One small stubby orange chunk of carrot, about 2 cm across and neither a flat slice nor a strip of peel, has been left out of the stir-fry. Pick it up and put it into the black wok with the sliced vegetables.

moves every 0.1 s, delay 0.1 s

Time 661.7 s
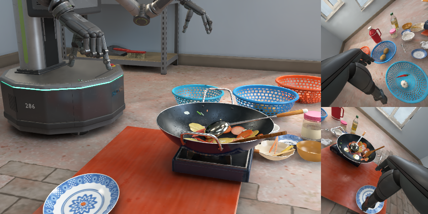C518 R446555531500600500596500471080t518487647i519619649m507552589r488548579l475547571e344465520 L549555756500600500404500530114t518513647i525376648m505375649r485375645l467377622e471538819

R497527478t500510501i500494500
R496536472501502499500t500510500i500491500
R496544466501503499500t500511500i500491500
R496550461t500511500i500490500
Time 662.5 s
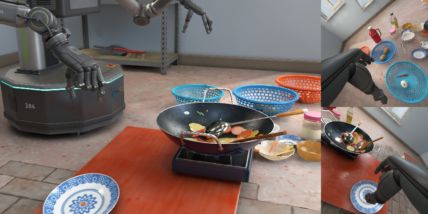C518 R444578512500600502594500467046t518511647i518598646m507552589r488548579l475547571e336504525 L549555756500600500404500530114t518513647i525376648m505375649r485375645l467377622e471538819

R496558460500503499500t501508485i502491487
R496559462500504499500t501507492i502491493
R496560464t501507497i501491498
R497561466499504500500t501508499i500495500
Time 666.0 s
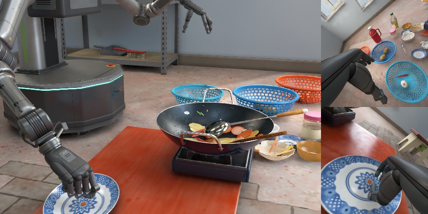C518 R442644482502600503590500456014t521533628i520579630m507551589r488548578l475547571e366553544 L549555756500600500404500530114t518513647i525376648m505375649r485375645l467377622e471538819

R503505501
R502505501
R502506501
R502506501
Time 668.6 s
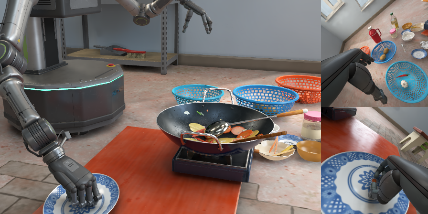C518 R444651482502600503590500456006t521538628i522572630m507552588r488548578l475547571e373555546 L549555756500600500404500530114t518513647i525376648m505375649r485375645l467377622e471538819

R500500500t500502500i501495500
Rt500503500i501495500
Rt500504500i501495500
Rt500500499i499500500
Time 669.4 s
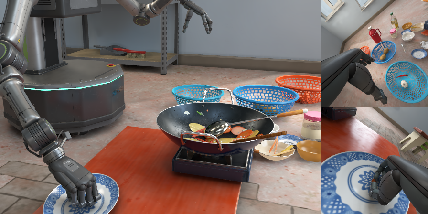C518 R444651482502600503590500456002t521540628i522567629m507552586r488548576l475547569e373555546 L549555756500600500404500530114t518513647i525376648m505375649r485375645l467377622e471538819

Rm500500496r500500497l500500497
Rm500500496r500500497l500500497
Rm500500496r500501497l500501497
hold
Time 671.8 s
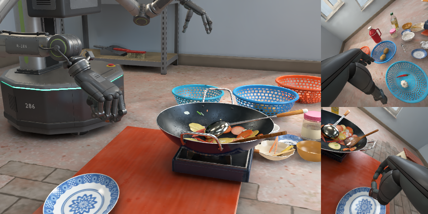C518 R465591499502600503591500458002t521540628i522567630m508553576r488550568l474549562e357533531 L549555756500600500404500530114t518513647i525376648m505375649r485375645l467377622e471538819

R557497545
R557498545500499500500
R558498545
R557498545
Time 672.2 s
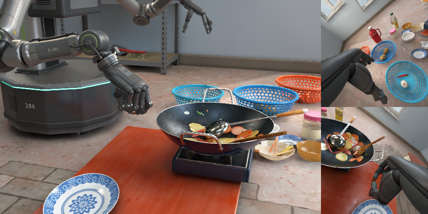C518 R483590513502600504591500459002t521540628i522567630m508553576r488550568l474549562e373546537 L549555756500600501404500530114t518513647i525376648m505375649r485375645l467377622e471538819

R557498545
R557499545500499500500
R557502545
R556507545
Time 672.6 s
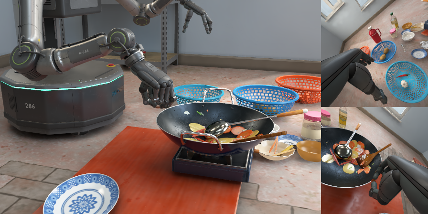C518 R501590527501600504591500459002t521540628i522567630m508553576r488550568l474549562e393557548 L549555756500600500404500530114t518513647i525376648m505375649r485375645l467377622e471538819

R555514544
R551525540
R546536536500499499500
R537549529
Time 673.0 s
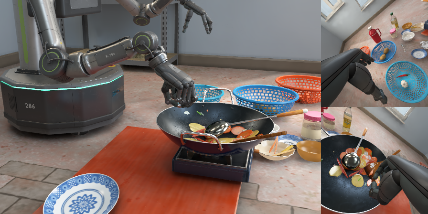C518 R519596541501600504592501460002t521540628i522567630m508553576r488550568l474549562e412563562 L549555756500600500404500530114t518513647i525376648m505375649r485375645l467377622e471538819

R527557522
R517559514
R509555508
R504546504
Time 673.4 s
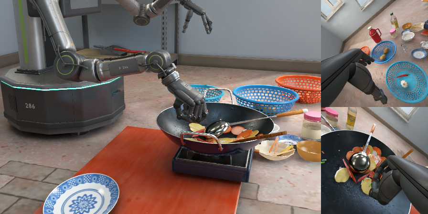C518 R528613548501600504592501461002t521540628i522567630m508553576r488550568l474549562e420566574 L549555756500600500404500530114t518513647i525376648m505375649r485375645l467377622e471538819

R501538501499500499500
R499528500
R499520499
R499511499
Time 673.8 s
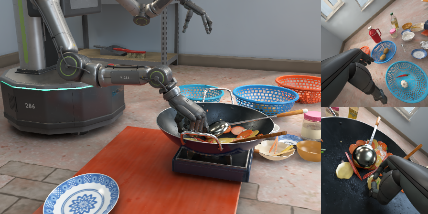C518 R529625549501600504592500461002t521540628i522567630m508553576r488550568l474549562e422568578 L549555756500600500404500530114t518513647i525376648m505375649r485375645l467377622e471538819

hold
hold
hold
hold
R500498500t501503499i500497498
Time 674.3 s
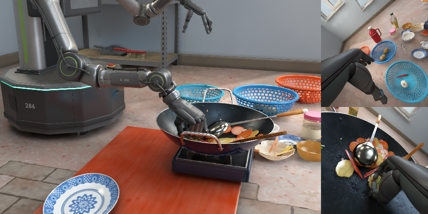C518 R529627549502600503592500461002t521540628i522567630m508553576r488550568l474549562e422568579 L549555756500600500404500530114t518513647i525376648m505375649r485375645l467377622e471538819

R500496500t500501500i500499500
R500495500t500499500i500501500
R499493500
R499488500t500498500i500502500
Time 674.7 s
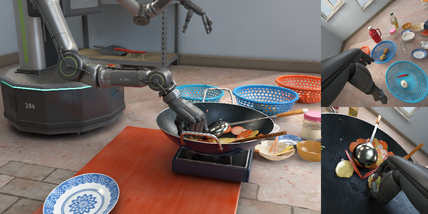C518 R529627549502600503592500461003t521540628i522567630m508553576r488550568l474549562e422568579 L549555756500600500404500530114t518513647i525376648m505375649r485375645l467377622e471538819

R500482500t500497500i499506500m500499504r500498503l500499502
R500471500t500494500i499509499m500499508r500499505
R500462500t499491501i498511499m500499509r500499504l501497504
R500449500t499489502i498511500m500500507l501497504
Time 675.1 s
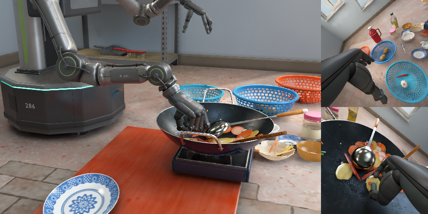C518 R529621549502600503592499461011t521535628i521574630m508552582r488549572l474548564e421568578 L549555756500600500404500530114t518513647i525376648m505375649r485375645l467377622e471538819

R499441500t499489501i499510500m500500504r500500502l501498504
R496435502t499494500i499507500r500500502
R492434503t500499498m500500501r500500502l501500502
R484436507m500500501r500500502l500500502
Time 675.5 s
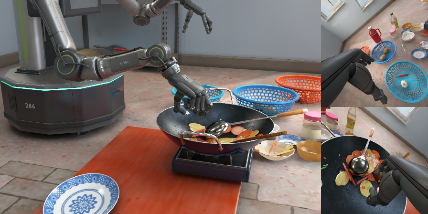C518 R528602549502600503592499461028t519524629i520586630m508552587r488548575l475546568e421566574 L549555756500600500404500530114t518513647i525376648m505375649r485375645l467377622e471538819

R476440510r500500502
R469451513r500500502l500501501
R466463514r500500502l500501501
R468475513
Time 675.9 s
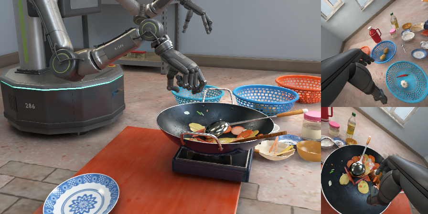C518 R521584552503600503592499460027t520525628i519587630m508552588r488548577l474546570e419564569 L549555756500600500404500530114t518513647i525376648m505375649r485375645l467377622e471538819

R473484511
R482492508
hold
hold
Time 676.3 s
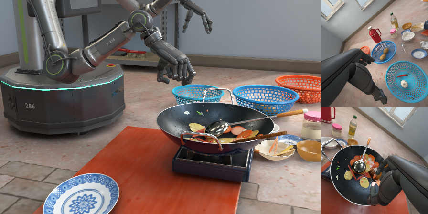C518 R513579556503600503592499460027t520525628i519587630m508552588r488548578l474546571e413566567 L549555756500600500404500530114t518513647i525376648m505375649r485375645l467377622e471538819

hold
hold
hold
hold
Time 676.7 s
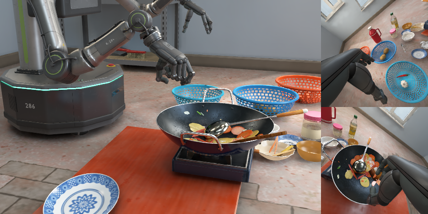C518 R513579556502600503592499461027t520525628i519587630m508552588r488548578l474546571e413566567 L549555756500600500404500530114t518513647i525376648m505375649r485375645l467377622e471538819

hold
hold
hold
hold
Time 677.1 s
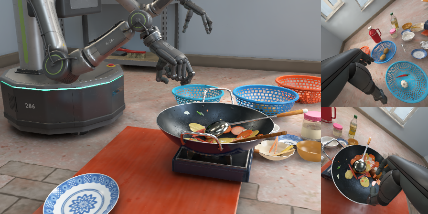C518 R513579556502600503592500461027t520525628i519587630m508552588r488548578l474546571e413566567 L549555756500600500404500530114t518513647i525376648m505375649r485375645l467377622e471538819

done
